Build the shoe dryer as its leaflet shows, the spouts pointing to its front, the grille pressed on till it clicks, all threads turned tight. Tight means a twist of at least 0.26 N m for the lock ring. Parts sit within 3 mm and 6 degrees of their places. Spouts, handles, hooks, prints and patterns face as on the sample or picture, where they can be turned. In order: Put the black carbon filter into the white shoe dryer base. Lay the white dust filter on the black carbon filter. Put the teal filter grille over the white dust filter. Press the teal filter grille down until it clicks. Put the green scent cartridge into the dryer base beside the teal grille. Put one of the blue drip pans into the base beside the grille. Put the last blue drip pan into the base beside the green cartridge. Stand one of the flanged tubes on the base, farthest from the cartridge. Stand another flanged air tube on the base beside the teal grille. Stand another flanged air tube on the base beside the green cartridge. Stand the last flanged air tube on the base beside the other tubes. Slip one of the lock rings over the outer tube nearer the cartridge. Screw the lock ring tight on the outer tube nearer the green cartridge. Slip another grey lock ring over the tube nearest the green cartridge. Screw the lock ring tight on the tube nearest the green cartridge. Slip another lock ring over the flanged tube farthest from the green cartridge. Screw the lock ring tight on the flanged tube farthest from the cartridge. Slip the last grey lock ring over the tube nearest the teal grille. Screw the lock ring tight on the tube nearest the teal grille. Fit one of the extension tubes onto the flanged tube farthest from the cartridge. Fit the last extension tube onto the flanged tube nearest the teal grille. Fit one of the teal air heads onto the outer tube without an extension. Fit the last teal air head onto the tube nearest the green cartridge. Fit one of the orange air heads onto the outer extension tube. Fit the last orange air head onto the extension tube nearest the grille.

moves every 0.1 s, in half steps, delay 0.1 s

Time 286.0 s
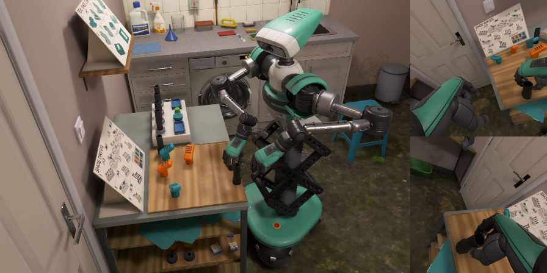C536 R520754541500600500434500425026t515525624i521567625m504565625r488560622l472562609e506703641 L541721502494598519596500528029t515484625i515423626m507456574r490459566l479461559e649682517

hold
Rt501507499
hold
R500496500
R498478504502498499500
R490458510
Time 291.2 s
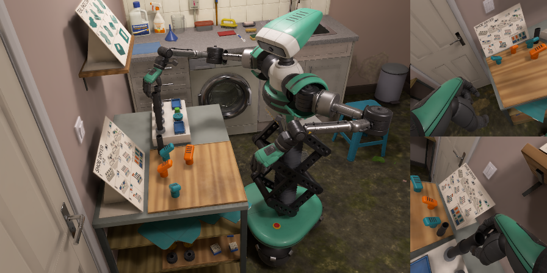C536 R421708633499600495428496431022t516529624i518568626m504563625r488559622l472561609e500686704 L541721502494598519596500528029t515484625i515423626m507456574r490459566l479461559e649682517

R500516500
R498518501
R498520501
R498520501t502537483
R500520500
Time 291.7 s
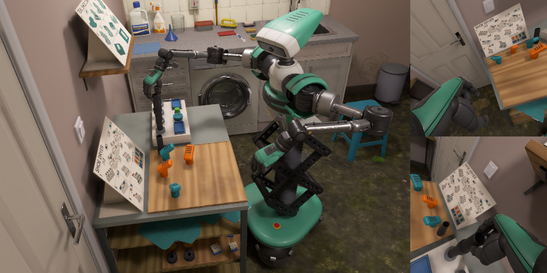C536 R421710633499600495428496431022t516529624i518568626m504563625r488559622l472561609e500687704 L541721502494598519596500528029t515484625i515423626m507456574r490459566l479461559e649682517

R500518500
R498520501
R498520501
R498520501
R500524500
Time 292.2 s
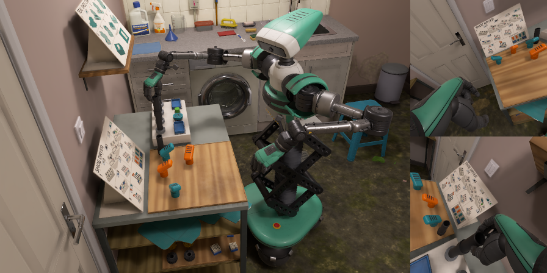C536 R421713633499600495428495431022t515529624i518568626m504563625r488559622l472561609e500688705 L541721502494598519596500528029t515484625i515423626m507456574r490459566l479461559e649682517

R498528501
R498532501
R498536501t505538482i502475491m501489496
R498538501
R494504499500500500500
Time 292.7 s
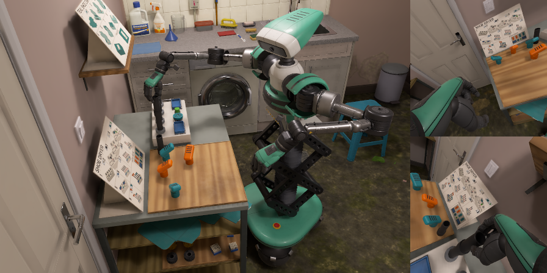C536 R421713633498600494428494431021t516529623i520568626m504564625r488559622l472561609e500688705 L541721502494598519596500528029t515484625i515423626m507456574r490459566l479461559e649682517

R496502501502500496500
hold
hold
hold
hold
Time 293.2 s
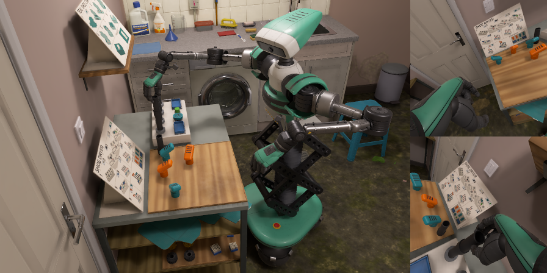C536 R421713633499600494428495431021t516530623i523569626m504564625r488559622l472561609e500688705 L541721502494598519596500528029t515484625i515423626m507456574r490459566l479461559e649682517

R502506503
R504506505501500502500
Rt504535483
R502506503500500500500
hold
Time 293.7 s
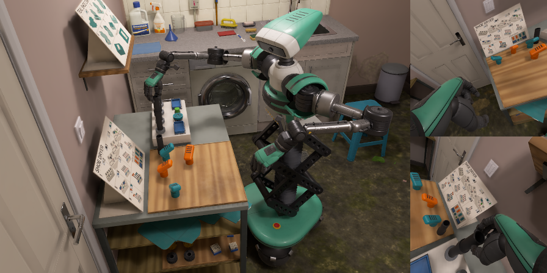C536 R421713633498600494428494431021t516530623i523569626m504564625r488559622l472561609e501688706 L541721502494598519596500528029t515484625i515423626m507456574r490459566l479461559e649682517

Rt505535484i497475491
Rt504527490i497481495m500491497
R498504501t501509498i499493499m500497499
Rt500499500i501500500m500501500r500501500l500501500
Ri501501500r500502500l500502500
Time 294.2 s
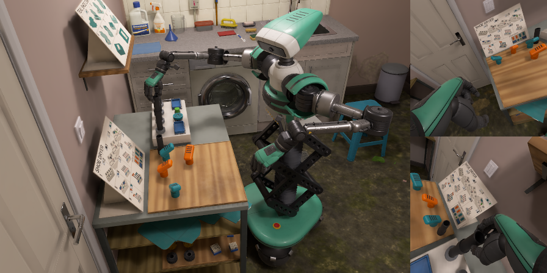C536 R421713633498600494428494431022t516530623i522569626m503564625r488559622l472561609e501689706 L541721502494598519596500528029t515484625i515423626m507456574r490459566l479461559e649682517

Rt500499500i501502500m500502500r500503500l500503500
R501502502t500499500i500502500m500502500r500503500l500503500
R501498502t500494500i500505499m500506500r500507500l500507500
R500476500t499489500i499509499m500511500r500514500l500515500 L500500500
R501454494t499496501i498500500m500503500r500508500l500508500
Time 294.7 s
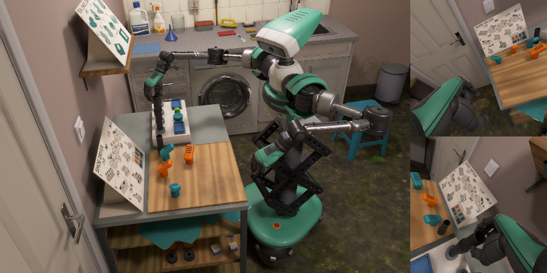C536 R422713633498600494428495431029t516526624i523573626m504568625r488564622l472566609e501689706 L541721502494598519596500528029t515484625i515423626m507456574r490459566l479461559e649682517

R502446469t499495501i498502500m500504500r500509500l501508500
R505458439502504499500t500495501i499502500m500504500r500506500l501506500
R506488411504506499500t500495500i500502500
R507520398504506499500e481492434
R508556402504506499500r500501500e486506441
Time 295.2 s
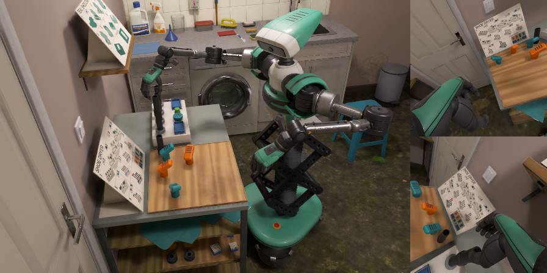C536 R422704623499600495426496433047t515516625i521579626m504578626r488578622l473580610e497684697 L541721502494598519596500528029t515484625i515423626m507456574r490459566l479461559e649682517

R506578421504506499500
R506598444503506498500
R503608463502506499500
R502610479503506500500
R502606489503506500500
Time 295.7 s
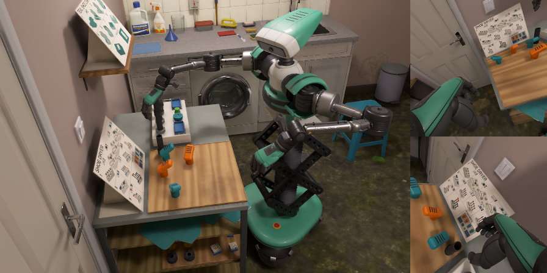C536 R423724604500600499423500437048t515515624i522578626m504579626r488579622l473581610e495690685 L541721502494598519596500528029t515484625i515423626m507456574r490459566l479461559e649682517

R501592494e504534495
R500576500502502499500e503522498
R500542500
R501516502
R500498500
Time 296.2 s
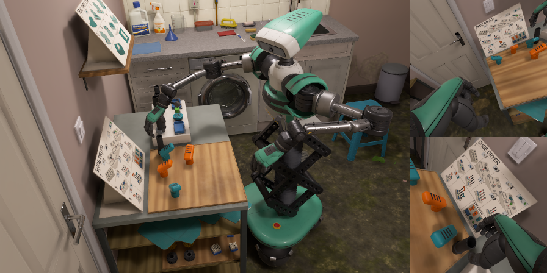C536 R424746603501600501421502439048t515515624i522578626m504579626r488579622l473581610e495698684 L541722502494598519596500528029t515484625i515423626m507456574r490459566l479461559e649682517

hold
R500502500
R502518499498502501500
R504536499497502502500t500503500i499496500m500497500r500497500l500499500
R504542502t500505500i499494500m500494500r500495500l500497500
R501536502t500505500i500493500r500495500
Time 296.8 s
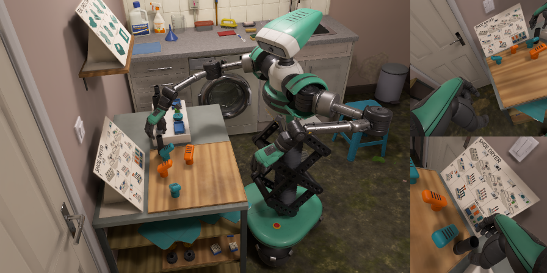C536 R424749602500600500420500439047t515516624i521577626m504578626r488578622l473581610e496699684 L541721502494598519596500528029t515484625i515423626m507456574r490459566l479461559e649682517

R500520500t500504500i500493500m500494500r500495500l500497500
Rt500504500i500493500m500494500r500495500l500497500
Rt500504500i500493500m500494500r500495500l500497500
Rt500504500i500492499m500494500r500495500l500497500
Rt500499500i500497499m500494500r500495500l500497500
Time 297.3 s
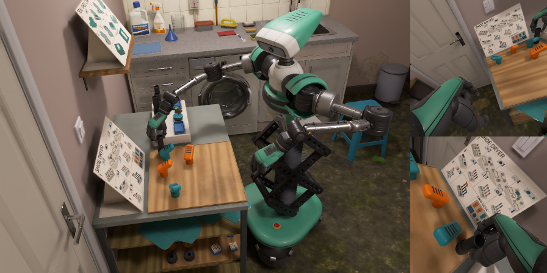C536 R424754603500600500420500440030t515522624i521566626m504568626r488570622l473576610e496702684 L541721502494598519596500528029t515484625i515423626m507456574r490459566l479461559e649682517

Rm500494500r500495500l500496500
Rm500494500r500495500
Rt500501500m500494500r500495500l500496500
Rt500503500m500499500r500494500l500494500
Rt500509499i500497500m501499499r500495500l500489500
